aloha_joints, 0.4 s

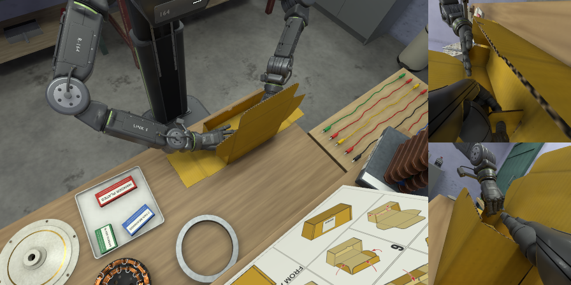R joints 52 47 -92 91 -20 17 86, 463 -65 17, 5 50 -86, 46 76 47, 25, tips 47 87 63, 23 120 82, 3 129 86, -15 121 82, -34 103 72. L joints 46 49 -78 106 43 -32 -28, 496 117 30, 53 8 -84, -12 99 1, 0, tips 11 -27 91, 17 -38 90, 5 -39 54, -9 -36 45, -18 -35 43. Torso joints 753. Base. Camera 762 -368 778, -36 32 -88, 57 82 6
[0.806, 0.862, -1.353, 1.851, 0.751, -0.553, -0.493, 0.00, 0.011, -0.027, 0.091, 0.017, -0.038, 0.090, 0.005, -0.039, 0.054, -0.009, -0.036, 0.045, -0.018, -0.035, 0.043, 0.904, 0.816, -1.603, 1.586, -0.355, 0.290, 1.494, 0.31, 0.047, 0.087, 0.063, 0.023, 0.120, 0.082, 0.003, 0.129, 0.086, -0.015, 0.121, 0.082, -0.034, 0.103, 0.072, 0.753, 0.000, 0.000, 0.000]

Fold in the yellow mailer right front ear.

[0.810, 0.858, -1.369, 1.825, 0.790, -0.529, -0.516, 0.02, 0.011, -0.024, 0.091, 0.017, -0.039, 0.090, 0.005, -0.038, 0.054, -0.009, -0.036, 0.046, -0.018, -0.035, 0.043, 0.882, 0.777, -1.590, 1.504, -0.332, 0.360, 1.498, 0.31, 0.046, 0.087, 0.063, 0.022, 0.120, 0.082, 0.004, 0.128, 0.086, -0.014, 0.121, 0.082, -0.034, 0.103, 0.072, 0.751, 0.000, 0.000, 0.000]
